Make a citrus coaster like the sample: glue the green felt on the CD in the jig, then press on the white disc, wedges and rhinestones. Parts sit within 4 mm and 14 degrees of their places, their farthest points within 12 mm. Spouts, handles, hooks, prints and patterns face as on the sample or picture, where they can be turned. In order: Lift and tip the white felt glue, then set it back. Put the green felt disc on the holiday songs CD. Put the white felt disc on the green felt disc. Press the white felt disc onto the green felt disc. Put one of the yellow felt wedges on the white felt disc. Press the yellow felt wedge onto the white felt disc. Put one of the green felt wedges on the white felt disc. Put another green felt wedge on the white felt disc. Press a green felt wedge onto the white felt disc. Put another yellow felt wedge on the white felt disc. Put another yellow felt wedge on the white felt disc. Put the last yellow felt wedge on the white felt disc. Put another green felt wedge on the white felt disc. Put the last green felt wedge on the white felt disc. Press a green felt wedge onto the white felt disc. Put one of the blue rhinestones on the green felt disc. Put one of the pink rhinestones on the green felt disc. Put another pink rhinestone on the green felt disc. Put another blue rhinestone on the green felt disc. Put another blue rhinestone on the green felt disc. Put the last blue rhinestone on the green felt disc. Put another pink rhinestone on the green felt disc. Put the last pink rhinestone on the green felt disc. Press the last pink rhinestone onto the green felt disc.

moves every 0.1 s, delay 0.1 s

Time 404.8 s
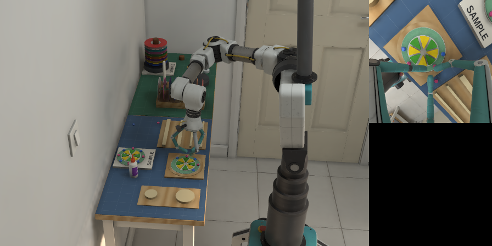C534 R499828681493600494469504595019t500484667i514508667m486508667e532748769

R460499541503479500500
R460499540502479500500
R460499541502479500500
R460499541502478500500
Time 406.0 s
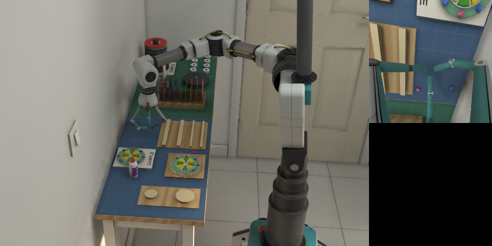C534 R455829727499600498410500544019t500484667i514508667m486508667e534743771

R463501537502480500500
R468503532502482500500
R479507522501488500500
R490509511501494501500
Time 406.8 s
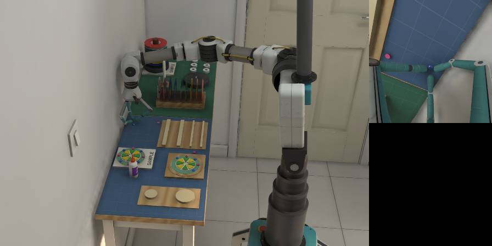C534 R438832745500600499401500515019t500484667i514508667m486508667e526745762

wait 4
R501498498
hold
hold
R502500499500507502500
R503502499500513505500
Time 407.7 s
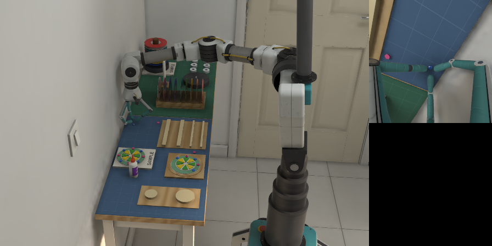C534 R438832745499600500401499516019t500484667i514508667m486508667e526745762

R505505499500518507500
R504507499500519507500
R502509499500514505500
R501509499500507503500
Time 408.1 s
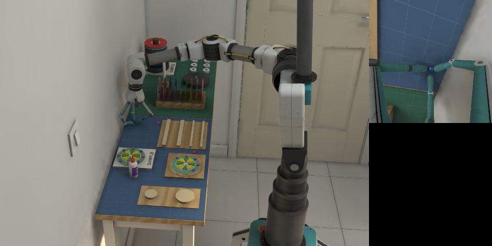C534 R439835745492600501407492536019t500484667i514508667m486508667e530746767

hold
R501502500
hold
hold
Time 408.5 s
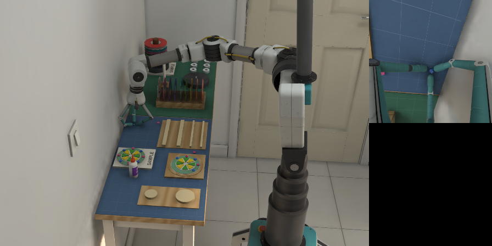C534 R438837745490599501409490540019t500484667i514508667m486508667e531747768

hold
Rt500504500i496497500m504498500
hold
Rt500504500i496498500m504497500
Rt500504500i496498500m504497500
Rt500504500i496498500m504498500
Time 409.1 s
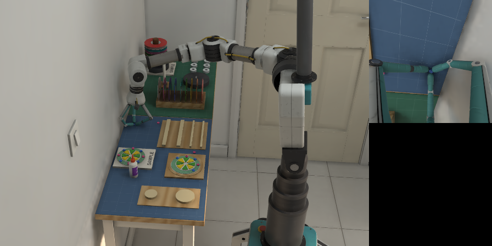C534 R438837745490599501409490540010t500488667i510505667m490506667e531747768

Rt500504500i496498500m504498500
Rt500503498i495497497m505497497
Rt500511492i485491489m515492489
Rt500518486i476487480m524487480
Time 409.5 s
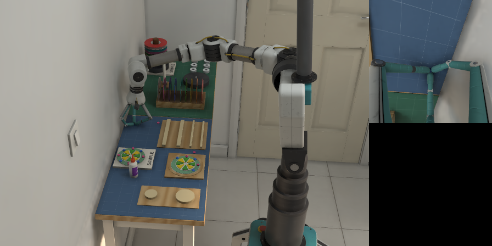C534 R438837745490599501409490540005t500492667i508505668m491504668e531747768

Rt500519485i474485478m526486479
Rt500519486
Rt500518488m525484480
Rt500517489i473486479
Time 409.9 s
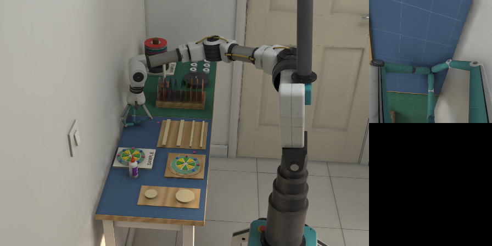C534 R438837745490599501409490540005t500493664i509504668m492506667e531747768

hold
hold
R501489499
R503480497500502500500i472487478m525484479
R509473485499510500500
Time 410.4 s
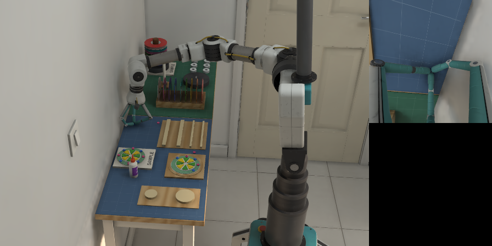C534 R438836745490599501409490540005t500493664i509504668m492506667e531747768

R517474471498519499500
R524483457497528498500
R528491450497533498500t500516490i472487477
R530497447497536498500
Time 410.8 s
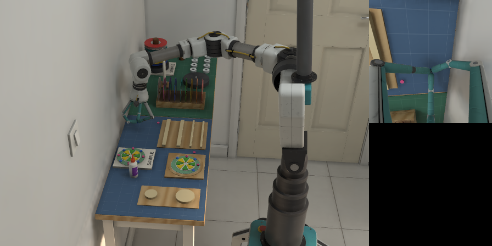C534 R445828734491600501422493562005t500493664i509504668m492506667e532743770

R531498446497537498500
R532499445497538498500
R532499445497538498500e492501491
R531499445497538498500
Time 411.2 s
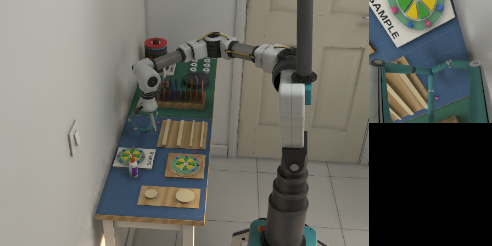C534 R456828715493600501458496591005t500493665i509504668m492506667e531743769

R531499446497537498500t500516491i471488477m525483479
R532500446498537498500
R531500446498537498500
R531499445498538498500
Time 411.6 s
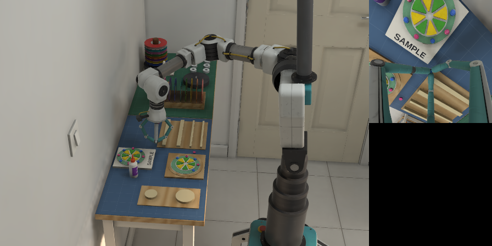C534 R467828695496600500504500600005t500493665i509504668m492506667e527744764

R531499446498538498500
R531499446499538498500t500515492i471488476m525483478
R531499446499537498500
R529500449499535498500
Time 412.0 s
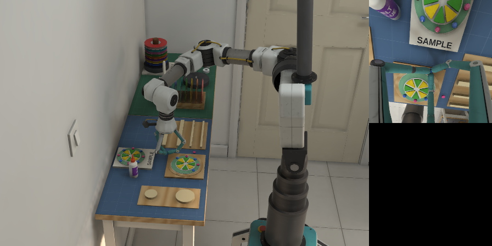C534 R478828675498600500549501587005t500493665i509504668m492506667e521747755

R526501455499531498500i470489476
R518507469500522499500
R511513482500512499500
R505514493
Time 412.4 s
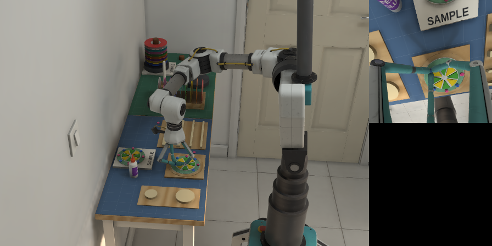C534 R486830660500600500576500565005t500493665i509504668m492506667e516750745

R502511498499502500500
Ri470490475
R500502500
hold
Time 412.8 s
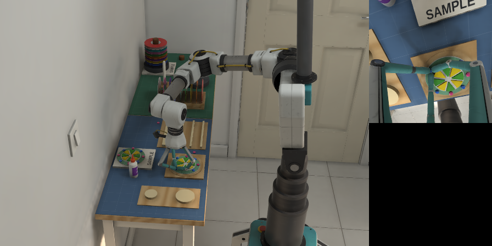C534 R487834660500600499578500563005t500493665i509505668m492506667e516753744

hold
R501499499501500500500t500514493m526483477
hold
hold
Rt500511495i476490482m520486484
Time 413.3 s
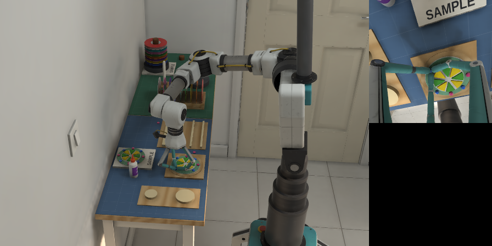C534 R487834660500600500578500563005t500493665i509504668m492506667e516753744

Rt500504499i491497495m508495496
Rt500499500i500500501m500500501
Ri502500500m499502500
Rt500499499i503500501
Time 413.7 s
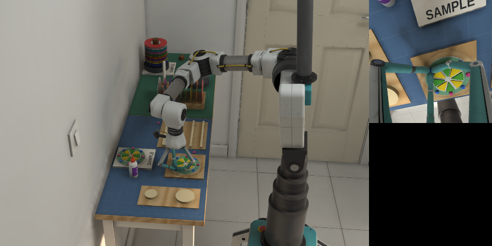C534 R487834660500600500578500563005t500491667i508505667m492505668e516753744

Ri502501500
Rt500498501m498500500
R501494499
R501490499t500498501
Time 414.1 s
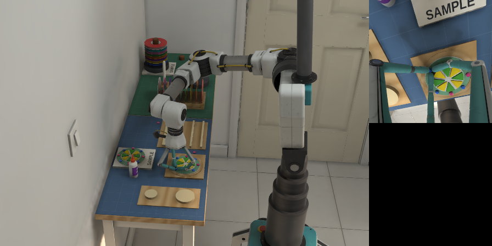C534 R487834660500600500578500563009t500490666i510505668m490506667e516753743

R504490502503500496500t500499501
R507495504506500492500t500499501
R506502503506500493500
R503506501
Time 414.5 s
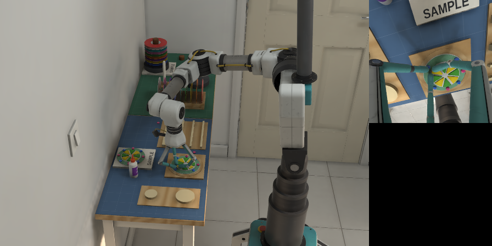C534 R489831661506600504578493563011t500488667i510506668m490506667e515752742

R502505500
hold
R501496499
R501492499t500499501
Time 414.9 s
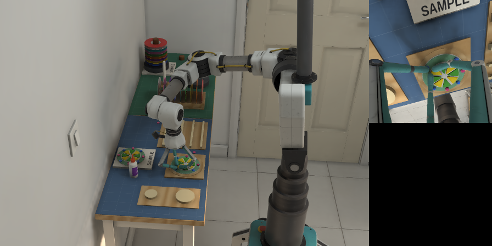C534 R489833661507600506577491563011t500489667i510506668m490506667e514752740

R501492499
hold
hold
hold
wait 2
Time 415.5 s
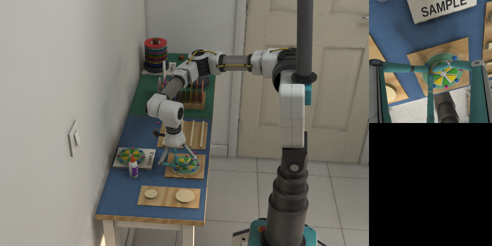C534 R489831661508600506577491563011t500488668i510506668m490506667e514751741

R500499500
hold
hold
R500499499
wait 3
R503494502500501500500t500496500i504502500m497502500
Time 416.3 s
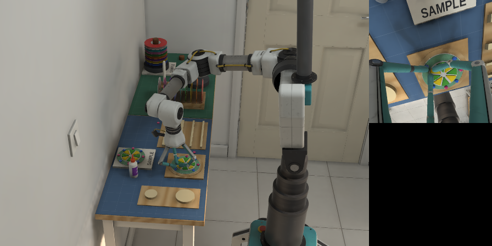C534 R489831662508600506577491563011t500488668i510506668m490506667e514751741

R506489509500503500500
R514489525499507501500
R523494541498512501500
R529499552498515502500e535498558
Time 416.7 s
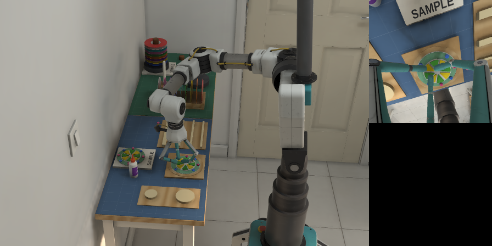C534 R492828667507600505581492558019t500484668i514507668m487508668e516750745

R531501554498515501500e540497559
R529502550498514501500
R526504543498513501500
R517507528499509500500
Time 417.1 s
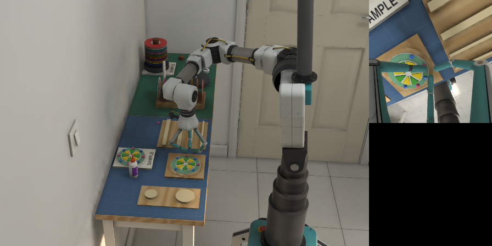C534 R503829686505600500591495542019t500484668i514508668m487508668e530749766

R510510514
R503509503
R501504500
hold
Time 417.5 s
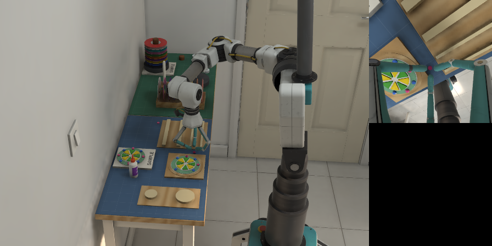C534 R506832692505600499593495537019t500484668i514508668m487508668e537750773

hold
R501501499500498502500
R501504499501496504500
R501508499501494504500
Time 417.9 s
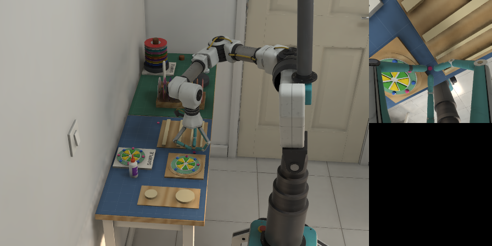C534 R506832692504600499592496538019t500484668i514508668m487508668e537751773

R501510499501494504500
R501510499500495503500
R501509499
hold
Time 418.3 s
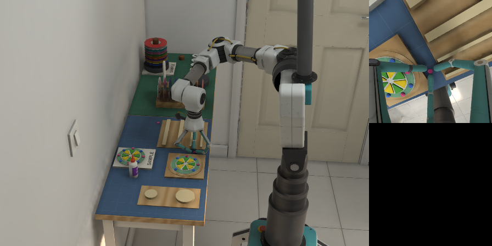C534 R506836692500600500590500545019t500484668i514508668m487508668e538752774

R501502499
Ri500501500
hold
Ri500501501
Rt500503500i498500501m502498500
Rt500505500i496498501m504497500
Rt500505500m504497500
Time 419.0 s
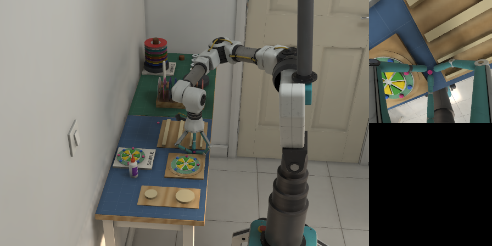C534 R506837692499600500589500545018t500485668i514507666m487508668e538752774

Rt500505500i496498501m504498500
Rt500501500i496498500m501500500
Ri496498500
Rt500501499i500500499m501499499
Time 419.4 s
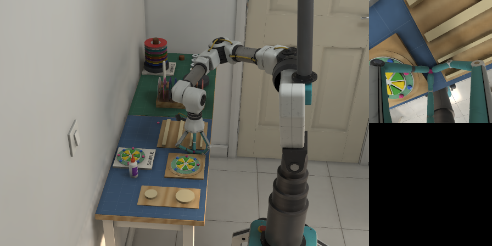C534 R506837692500600500589500545008t500490668i509505668m491506668e538752774

hold
hold
R500491499
R499482497
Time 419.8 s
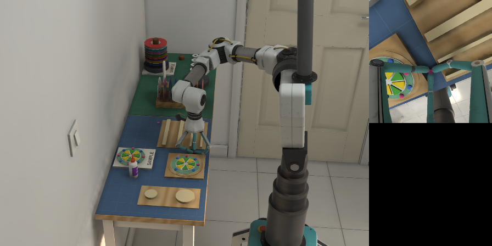C534 R506837692500600500589501545009t500490668i510506667m490506667e538752774

R493475486501501500500
R485475473
R476483460500501500500t500502501i499499501m501499501
R471492452500501500500t500505501i496498501m504498501
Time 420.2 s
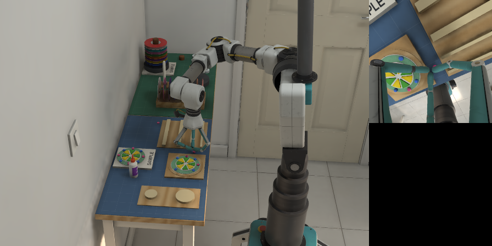C534 R503830688499600500590500544007t500491667i509506667m491505667e534750770

R470498448500501500500t500505500e465501454
R469499447500501500500t500505500i496497500m505497500
R469499448500502501500t500501499i499499499m501499499
R478499462t500502499i498499499m502499499
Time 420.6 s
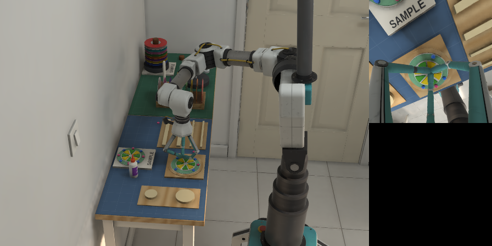C534 R492828670500600500590500543000t500495668i506504668m495504668e520750753

R489499480m502498498
Rt500503499i498499499
hold
hold
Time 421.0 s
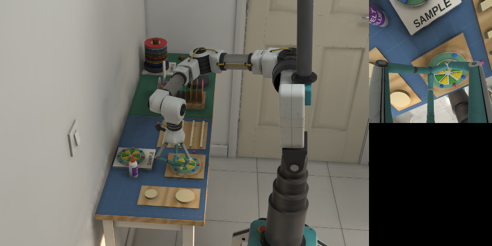C534 R486828661500600501591500542000t500495668i506504668m495504668e515750744

R507499509t500501499i499499499m501499499
R514499520501500500500t500497499i502500499m498501499
R522499534t500493499i505502499m495502499
R528499543t500492500i505503500m494503500
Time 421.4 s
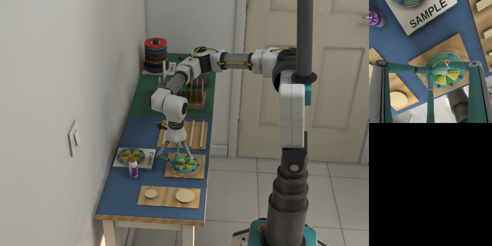C534 R488828664499600501591500542001t500494668i506504668m494504668e517750748

R531500548
R533500549t500498500m498501500
R530502546501500499500
R526504539
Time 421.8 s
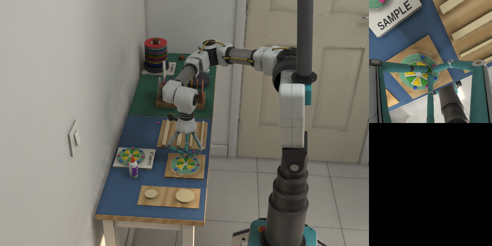C534 R499829681499600501591501542014t500487668i511507667m488507668e528750764

R518508525
R510511512
R504509503
hold
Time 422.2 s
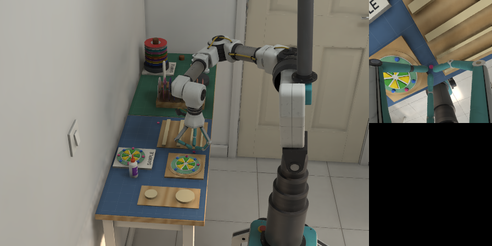C534 R506831692500600501591500542013t500487668i511507667m488507667e537750773

hold
hold
R499505499
R499511499500501500500
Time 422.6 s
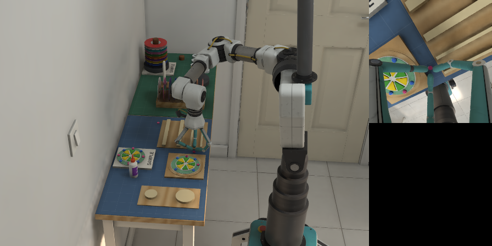C534 R506833692500600501591500542013t500487668i511507667m488507667e537751773

R500513499
R501510499
R501505499
hold
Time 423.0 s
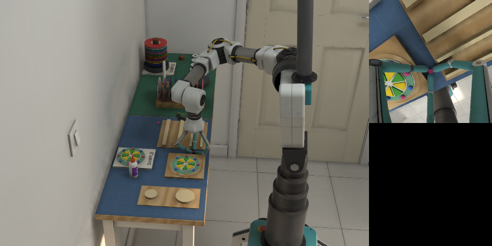C534 R506837692500600501591499541013t500487668i511507667m488507667e537753773

R500500499
hold
R500500499501500500500
hold
Ri501500500
Rt500503500i498498500m502499501
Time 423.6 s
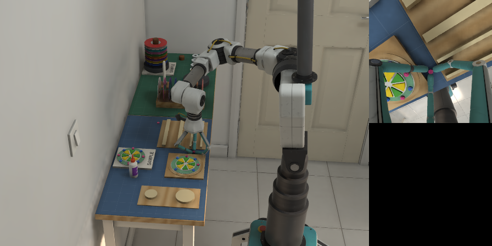C534 R506837692500600502591499541013t500487668i511507667m489507667e537753773

Rt500505500i496497500m504498501
Rt500505500
Rt500501500i499500500m500499500
Rt500500499m500499499
hold
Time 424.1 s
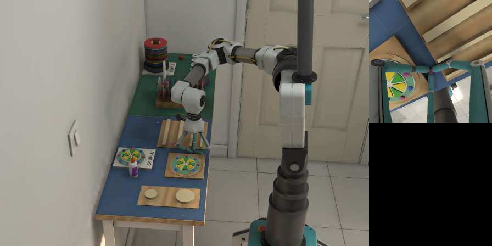C534 R506837692500600502591499541008t500490668i509505668m491506668e537753773

hold
hold
R501491499
R500482497e498489501
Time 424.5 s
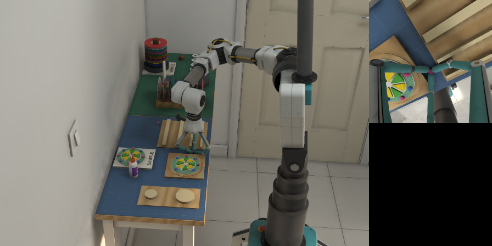C534 R506837692500600502591499541009t500490667i509505668m491506667e537753773

R493475486i499499499
R485474473500500500500
R476482460
R472491452499500500500
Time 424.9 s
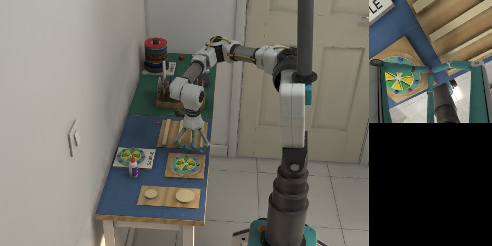C534 R503830688500600502591499541009t500490667i509505667m490506667e533749770

R469497449
R469499448
R469500447
R470500448499500501500
